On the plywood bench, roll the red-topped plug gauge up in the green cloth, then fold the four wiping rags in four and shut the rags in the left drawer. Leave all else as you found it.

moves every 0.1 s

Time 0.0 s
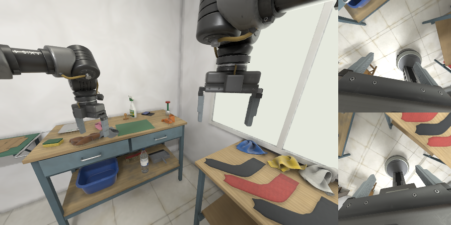C517 R537529322500600500597500476110e550478258 L422556356500600500597500476110e401491297 E514518

hold
E497510
E488535
E477568
E467599
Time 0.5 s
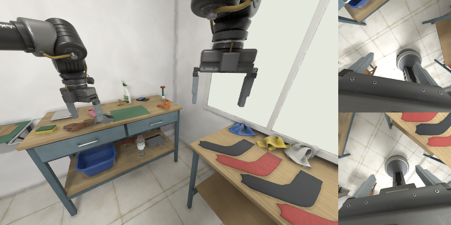C524 R533526324500600500598500480110e549476261 L416554353500600500598500480110e398488293 E512525

E461616
E461616
E467598
E478564
hold
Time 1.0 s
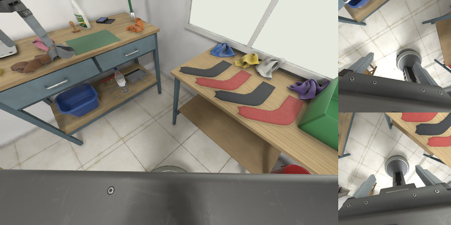C557 R514514335500600500600500500110e541464276 L394542341500600500600500500110e387477279 E500557

hold
hold
hold
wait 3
B503500502
B509500507
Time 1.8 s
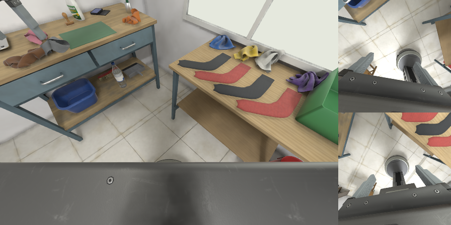C559 R513514335500600500600500501110e541464277 L392542341500600500600500501110e386476278 E500559

B517500513
B525500519
B533501525
L499501502 B539501530
B545501534
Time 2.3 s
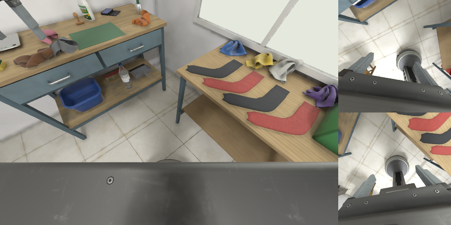C559 R513514335500600500600500501110e540464280 L392542341500600500600500501110e386476279 E500559

R499500500 B551502538
B556502544
L499501501 B561503545
B566503549
B567503549
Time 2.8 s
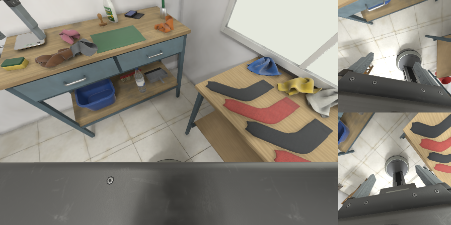C559 R513514335500600500600500501110e541464277 L392541340500600500600500501110e386476278 E500559

B569503551
B570504553
B573504555
B571504552
B569504551
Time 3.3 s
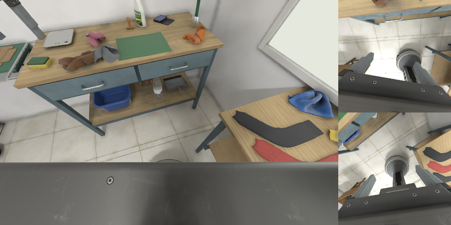C559 R513514335500600500600500501110e541464276 L392542340500600500600500501110e386476277 E500559

B568504550
B564503546
B561503544
B557503542
B552502538
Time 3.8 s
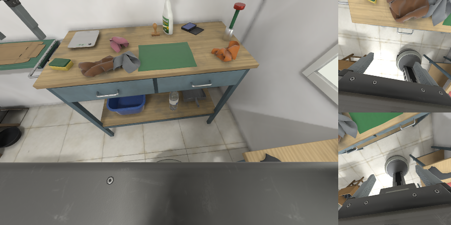C559 R513514335500600500600500501110e540464277 L392542340500600500600500501110e386476277 E500559

B545502533
B538502529
B532501523
B525501517
L502500500 B517501512
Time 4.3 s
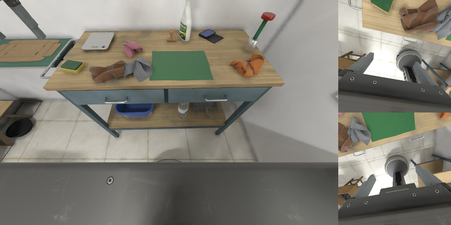C559 R513514335500600500600500501110e541464276 L392542340500600500600500501110e386476277 E500559

R502499499 B510501507
B506501502
B512501502
B525501502
B539501499
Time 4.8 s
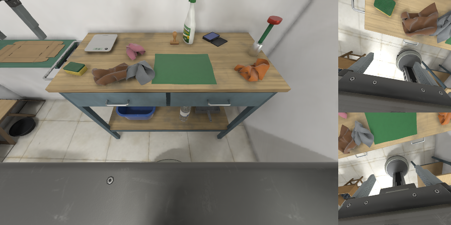C558 R513513336500600501600500501110e541464279 L393541341500600501600500501110e386476280 E500559

B550500495
B557500494
L501500502 B559500495
B558500496
R499499497 B553499496
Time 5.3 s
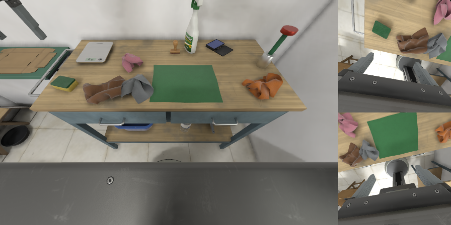C559 R513514335500600500600500501110e541464276 L392542341500600500600500501110e386476278 E500559

B544499496
B533499497
B519499498
hold
hold
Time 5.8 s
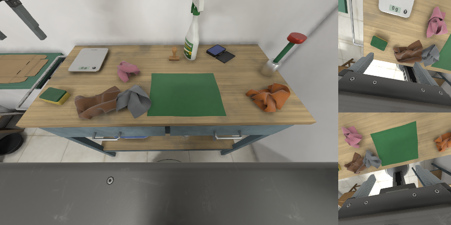C559 R513514335500600500600500501110e541464276 L392542340500600500600500501110e386476277 E500559

hold
hold
hold
hold
hold
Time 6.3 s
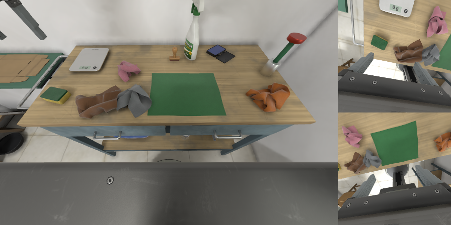C559 R513514335500600500600500501110e541464276 L392542341500600500600500501110e386476277 E500559

hold
R500499499 B500500500
R500497501e500497500 L500497501e500497500
R500493501e500492500 L500493501e500492500
R501488500e501487501 L500487500e500487500
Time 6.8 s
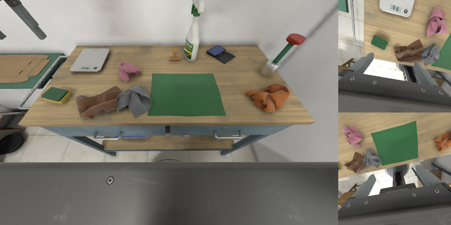C559 R513514335500600500600500501110e541464276 L392542341500600500600500501110e387476278 E500559

R501483499e501483501 L501483499e499483500
R500479499e500479500 L501479499e499479500
R500475500e497477498 L500476500e501477500
R500472500e494478495 L500472500e503475500
R500473500e494478496 L500472500e503475500
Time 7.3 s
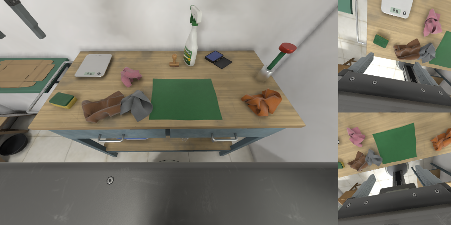C559 R513513335500600500600500500110e540464276 L392541341500600500600500501110e387476278 E500559

R500475500e496478498 L500474499e502476500
R501478500e499478500 L500478499e500478500
R500477500e500478500 L500478500e500478500
R500479500e502477501 L500479501e499478500
R500478500e501477501 L500478500e500477500
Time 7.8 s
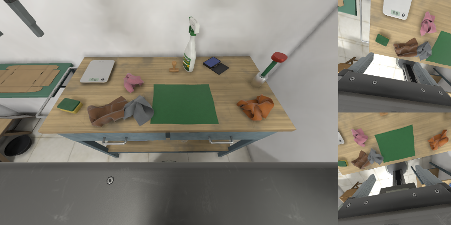C559 R513512335500600500600500501110e539464275 L392540341500600500600500501110e388475278 E500559

R501477500e500477500 L500477500e500477500
R500477500e500478500 L501477500e500478500
R500477499e499478499 L501477500e500478500
R500478500e500478500 L500478500e500478500
R500478500e501478501 L500478500e500478500
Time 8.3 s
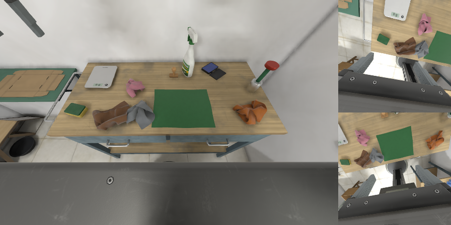C559 R513512335500600500600500501110e538464275 L392540341500600500600500501110e388475278 E500559

R500477500e500477500 L500477500e500477500
R501478500e501477501 L500478500e499478500
R501477500e500477500 L500477499e500477500
R500478500e501477501 L500478499e499478500
R500477499e500477500 L500477500e500477500
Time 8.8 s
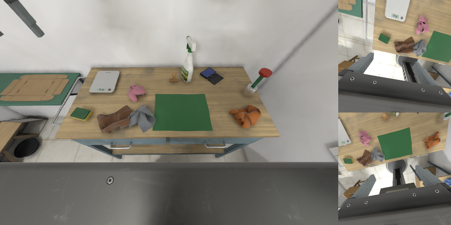C559 R513512335500600500600500501110e539464275 L392540340500600500600500501110e388475278 E500559

R500477499e500477500 L500477500e500477500
R500477500e500477500 L501477500e500477500
R500478500e501477501 L501477500e500477500
R501478500e500477500 L500477500e500477500
R501477500e499477499 L500477500e500477500
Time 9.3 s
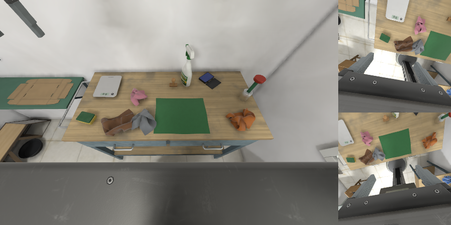C559 R513512335500600500600500501110e539464275 L392540341500600500600500501110e388475278 E500559

R500477500e500478500 L500478500e500478500
R500477500e500477500 L500477500e500477500
R500477500e501477500 L500477499e500477500
R500478500e501477500 L501477499e499477500
R500480499e503478502 L501480500e498479500
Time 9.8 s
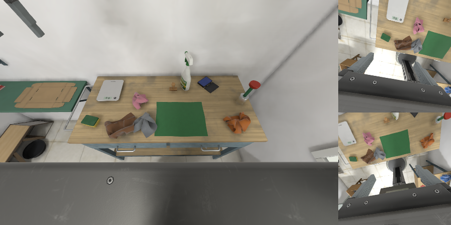C559 R513512335500600500600500500110e539464275 L392540340500600500600500501110e388475278 E500559

R500484499e507478506 L500484500e496481500
R501488500e506483505 L500489500e496486500
R500493501e503490502 L500493500e498492500
Re500497499 L500497500
hold
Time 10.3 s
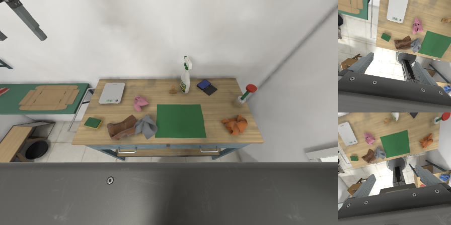C559 R513514336500600500600500501110e541464277 L392542341500600500600500501110e386476278 E500559

R501499499
hold
hold
hold
hold
R502502502500499499500
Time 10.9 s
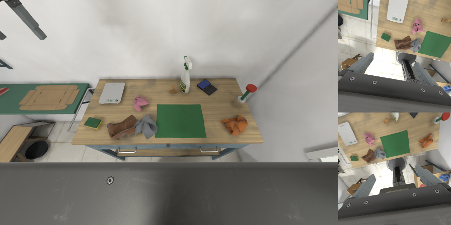C559 R513514335500600500600500501110e541464277 L392542341500600500600500501110e386476278 E500559

R505507505500498498500
R508512508500496497500
R512517512500494497500
R515522516500492496500
R518526519500490495500
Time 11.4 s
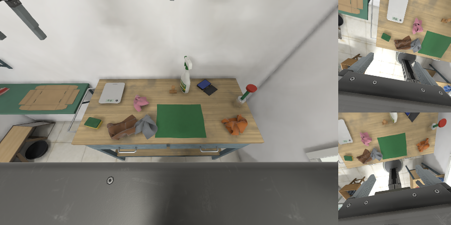C559 R517521340505600500600495509110e545465282 L392542341500600500600500501110e386476278 E500559

R518530521500489494500
R519535522501487494500
R519540524502485494500
R518544525503483495500
R517548526503481495500e524518530
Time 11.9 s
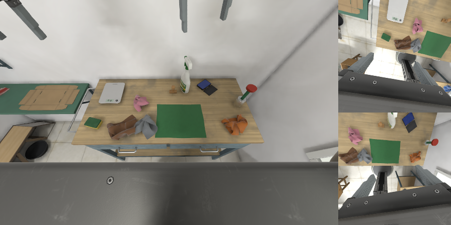C559 R526537350514599503595486529110e553471294 L392542341500600500600500501110e387476278 E500559

R514551526504479497500e527522532
R511555526505478498500e529525532
R506557524506478500500e530528532
R501558521508477501500e532532532
R496558518509476504500e533535530
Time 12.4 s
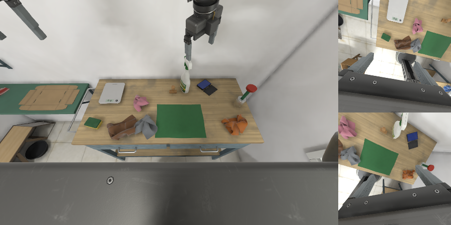C559 R531567364513597518575478562110e566484310 L392542341500600500600500501110e386476278 E500559

R491557515511477506500e535539529
R487553511512478508500e536543527
R483548507514480510500e537546523
R481543502515482512500e538548519
R480535498517485513500e538551516
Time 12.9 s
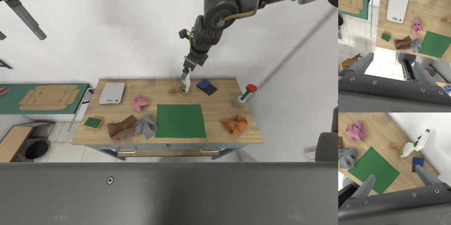C559 R524593369490591540552471580110e584505322 L392542341500600500600500501110e386476278 E500559

R481527495518488514500e538553512
R484519492519491515500e539553507
R489512491519495516500e537555503
R493507494518502518500e536559499
R498508498516509520500e532565496
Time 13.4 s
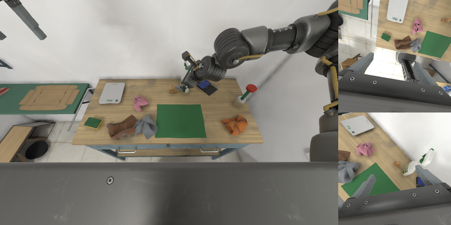C559 R517602366463569563552459575110e601532326 L392542341500600500600500501110e386476278 E500559

R507509502513515520500e529565492
R520511508509522521500e529563486
R534514514504528522500e529561479
R547519517500532522500e529557475
R558524516498534520500e528552471
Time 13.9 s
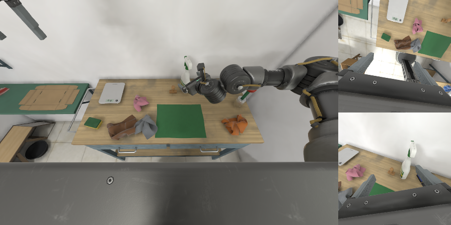C559 R529609371473547584588476541110e616562319 L392542341500600500600500501110e386476278 E500559

R565528511498534517500e527545468
R569529504498534514500e525539467
R571531497498534511500e523534467
R570529491499532508500e519525469
R569529486498530506500e519521471
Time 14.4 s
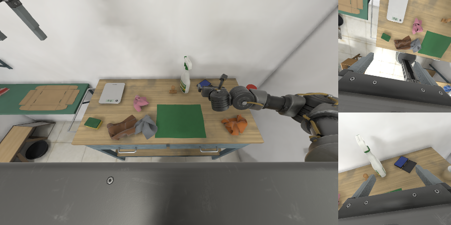C559 R563624372513549586599499486110e628582302 L392542341500600500600500501110e386476278 E500559

R566526482498528504500e517517472
R561525479498526502500e514515473
R555522477499523501500e512511476
R549518477499520500500e511508478
R542515478499517500500e509506481
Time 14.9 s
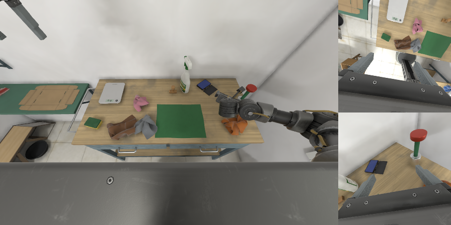C559 R593636362545552572584502446110e635589289 L392542341500600500600500501110e386476278 E500559

R534512480499515499500e508505484
R528509483499512499500e506504488
R520506487499509499500
R513504492499506499500
R506502496
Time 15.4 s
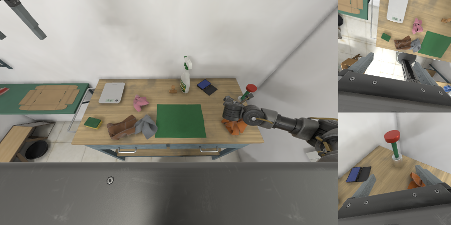C559 R605640354558553562573500431110e638590283 L392542341500600500600500501110e386476278 E500559

R502501498500501500500
hold
hold
hold
R502502503500501500500
R505505507499502500495
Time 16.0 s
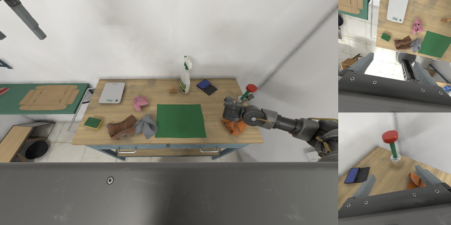C559 R606640354559553561571500430110e638591283 L392542341500600500600500501110e386476278 E500559

R510510512499504501500
R515515517499505501490
R519520523499507502500
R522523526498508502493
R524525527498508502500
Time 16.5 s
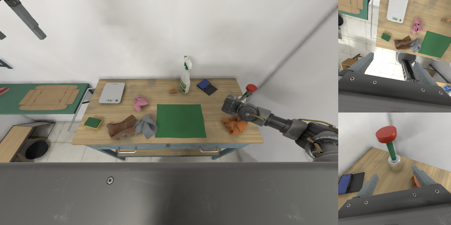C559 R614648364564556553564500423093e633598283 L392541341500600500600500501110e386476278 E500559

R525526527499507502497
R523523523
R520520519
R518517516500500500500
R517516514
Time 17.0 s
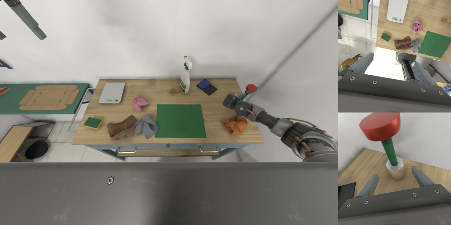C559 R625660375567557548558500419090e627603286 L392542341500600500600500501110e386476278 E500559

R516516513
R515515512
R514513510
R512511507
R508508504
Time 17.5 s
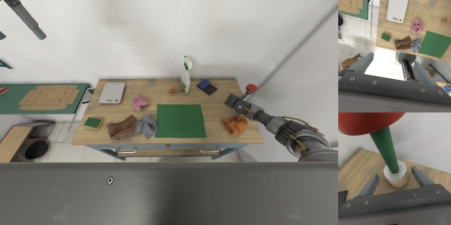C559 R633667380567557548558500419090e624604288 L392542341500600500600500501110e386476278 E500559

R505504501
R502502500
hold
R500500500
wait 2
R500500500500500500460
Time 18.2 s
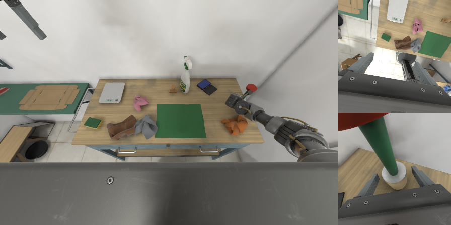C559 R634668381566558548558500419090e623605288 L392542341500600500600500501110e386476278 E500559

R500500500500500500460
R500500500500500500460
R500500500500500500460
R500500500500500500471
hold
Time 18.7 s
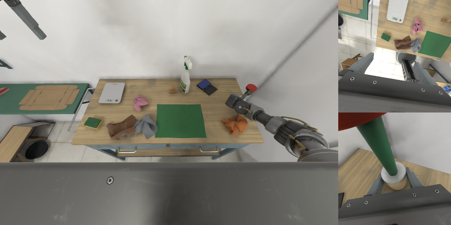C559 R634668381567558548558500419057e623605288 L392542341500600500600500501110e386476278 E500559

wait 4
R498496499
R497492499
R495484499
R492477498
R490472497
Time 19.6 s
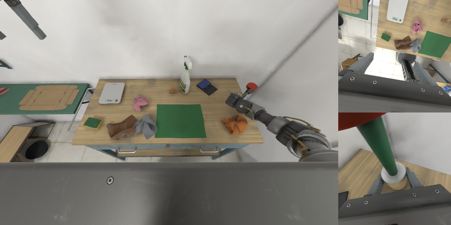C559 R632664380566558547558500419057e624604287 L392541340500600500600500501110e386476277 E500559

R490473496
R493479498
R495487499
hold
R499496499
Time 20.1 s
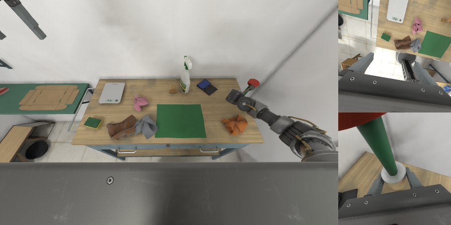C559 R629656379566558547558500419057e626603286 L392542341500600500600500501110e386476278 E500559

hold
hold
hold
hold
hold
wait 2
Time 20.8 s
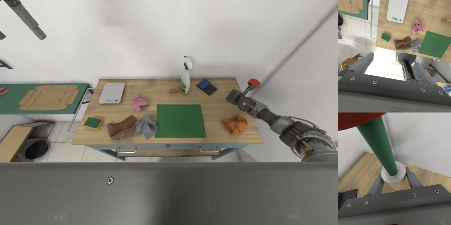C559 R629656379566558548558500419057e626603286 L392542341500600500600500501110e386476278 E500559

R499497499
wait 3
R496496498501501501500
R492494497502503503500
R485491497504506506500
R480489496505509508500
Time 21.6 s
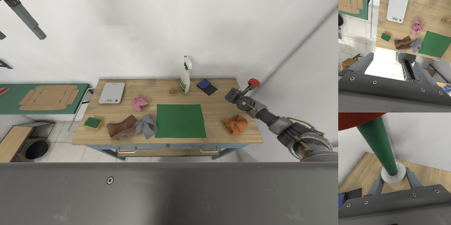C559 R625654378565560546554506416057e625604285 L392541341500600500600500501110e386476278 E500559

R474487495506512510500
R471488494507513512500
R469488494507514513500
R468488494507514513500
R468490493507514513500
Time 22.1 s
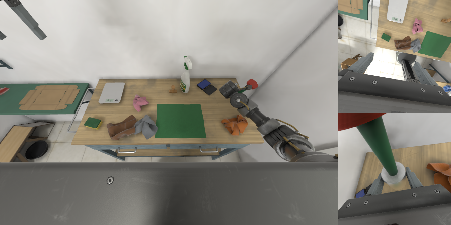C559 R612649376561569539532524408057e617612286 L392542341500600500600500501110e386476278 E500559

R468491493508513513500
R467492494508514514500
R467493494507514513500
R467494494507514513500e480509504
R466495493507513513500e480509503
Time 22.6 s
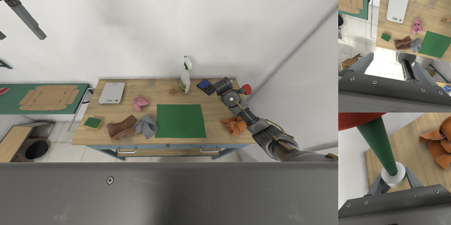C559 R597647373552578535502540408057e608617288 L392542340500600500600500501110e386476278 E500559

R466496493507513513500e481509503
R467497493507513513500e483507504
R466497493507514514500e484506504
R466498493507514514500
R465499493507513513500
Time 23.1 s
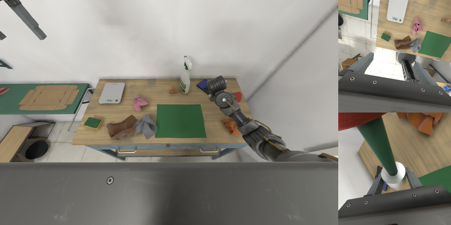C559 R578646369539585534466548419057e599621289 L392542340500600500600500501110e386476278 E500559

R466501493507513513500
R466502493506513513500
R466503493506513513500
R465503493507513513500
R465505493507514514500
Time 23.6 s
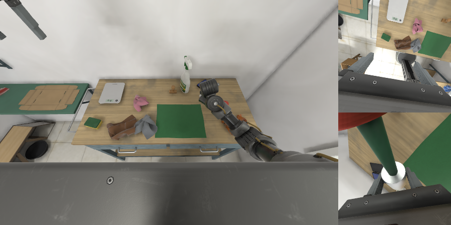C559 R561649366527589537438545436057e592624289 L392542341500600500600500501110e386476278 E500559

R464506492507514514500
R464508492507513514500
R465508492507513513500
R465509492507513513500
R465510492507513513500
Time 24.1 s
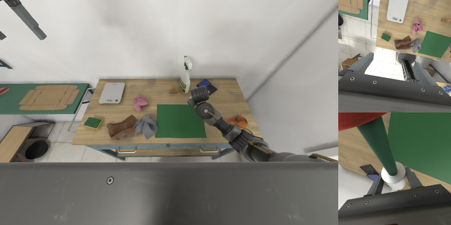C559 R545653363516589543417536457057e586627287 L392542341500600500600500501110e386476278 E500559

R464512492506513514500e485505497
R464513492506513514500e483503499
R465513492507513514500e479505500
R465515491507513513500e474508496
R464515491507513513500e465512488
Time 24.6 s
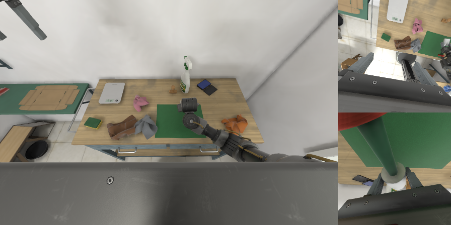C559 R527661360504586551403516481057e576630285 L392542341500600500600500501110e386476278 E500559

R468514492506512511500e460515480
R472512492505510510500
R480509494503508507500
R487506496502505505500e476507480
Re484505486
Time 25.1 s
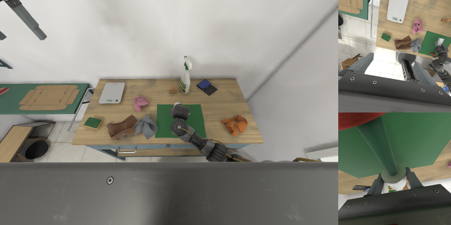C559 R515668357500582558400501499057e559636274 L392542341500600500600500501110e386476278 E500559

hold
R500498500500500500500
hold
hold
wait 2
R500499499
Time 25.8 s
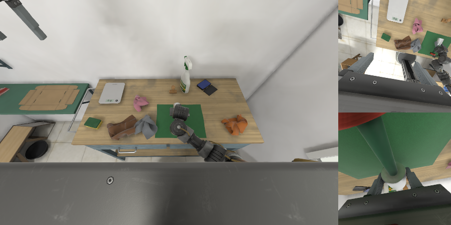C559 R514668357500582558400501499057e557636272 L392542341500600500600500501110e386476278 E500559

R500500499
R500501499e493502493
R500502499e490503490
R500504499e490503490
R500505499e492502492
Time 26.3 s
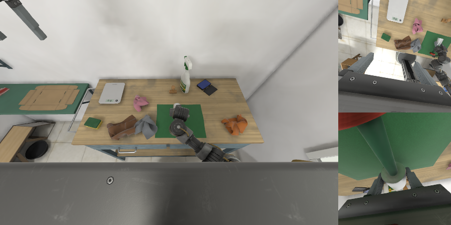C559 R514670357500582558400501498057e553637268 L392542341500600500600500501110e386476278 E500559

R500504499e492502492
R501504499e493501492
R501504499e493501492
R500504499e493501492
R500504499e493501493
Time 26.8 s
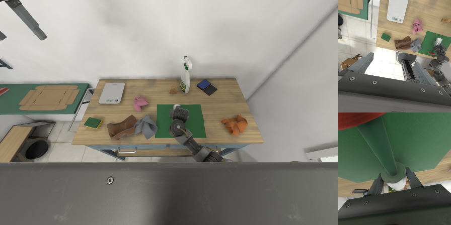C559 R514673357500582558400500499057e549638264 L392542341500600500600500501110e386476278 E500559

R500504499e496501495
R500504499499500501500e498501496
R500504499e502501498
R500503499e505502499
R500498499500500500500e500500500
